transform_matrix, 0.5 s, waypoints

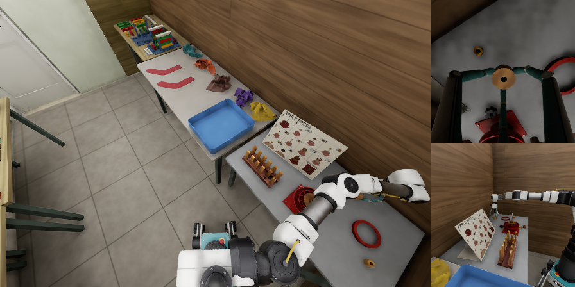R 314 -883 76, 0 0 -100, -92 38 0, 47, tips 0 -28 199, 27 16 199, -27 16 199. Base. Camera 115 -16 1049, 52 -1 -85, -3 -100 -1
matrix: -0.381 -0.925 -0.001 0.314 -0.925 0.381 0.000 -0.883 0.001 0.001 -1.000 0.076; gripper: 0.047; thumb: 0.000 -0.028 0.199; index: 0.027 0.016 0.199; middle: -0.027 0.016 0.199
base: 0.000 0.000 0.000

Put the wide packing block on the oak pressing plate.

matrix: -0.381 -0.925 0.000 0.314 -0.925 0.381 0.000 -0.882 0.000 0.000 -1.000 0.230; gripper: 0.033; thumb: 0.000 -0.010 0.194; index: 0.002 0.001 0.191; middle: -0.003 0.001 0.191
